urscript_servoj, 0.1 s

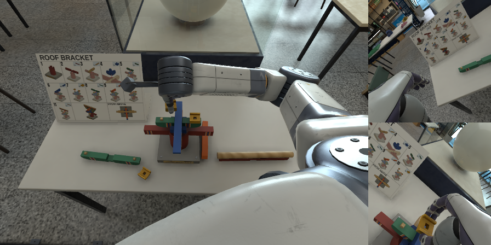R joints 56 44 -61 131 35 -111 88, 472 -176 996, 0 1 -100, 92 -39 -1, 31, tips 15 24 124, 24 70 125, 6 70 125, -10 42 56, -22 42 51. L joints 93 95 -92 130 -101 55 -161, 430 351 1044, 0 0 -100, -94 34 0, 96, tips 15 12 123, 21 -106 124, 4 -106 125, -13 -107 122, -28 -104 102. Torso joints 736. Base. Camera 114 -34 1437, 51 -27 -82, -47 -88 0
servoj([0.9746, 0.7623, -1.0705, 2.2797, 0.6040, -1.9299, 1.5351]) # right
rq_move(173) # right
set_thumb([0.015, 0.024, 0.124]) # right
set_index([0.024, 0.070, 0.125]) # right
set_middle([0.006, 0.070, 0.125]) # right
set_ring([-0.010, 0.042, 0.056]) # right
set_little([-0.022, 0.042, 0.051]) # right
servoj([1.6219, 1.6540, -1.6081, 2.2625, -1.7626, 0.9646, -2.8172]) # left
rq_move(0) # left
set_thumb([0.015, 0.012, 0.123]) # left
set_index([0.021, -0.106, 0.124]) # left
set_middle([0.004, -0.106, 0.125]) # left
set_ring([-0.013, -0.107, 0.122]) # left
set_little([-0.028, -0.104, 0.102]) # left
set_torso([0.736])
set_base([0.000, 0.000, 0.0000])

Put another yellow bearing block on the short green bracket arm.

servoj([1.0488, 0.6428, -1.2068, 2.1917, 0.5788, -1.9923, 1.6942]) # right
rq_move(212) # right
set_thumb([0.016, 0.040, 0.120]) # right
set_index([0.023, 0.062, 0.123]) # right
set_middle([0.006, 0.062, 0.123]) # right
set_ring([-0.011, 0.042, 0.056]) # right
servoj([1.6219, 1.6554, -1.6082, 2.2660, -1.7646, 0.9632, -2.8145]) # left
set_base([0.000, 0.000, -0.0002])
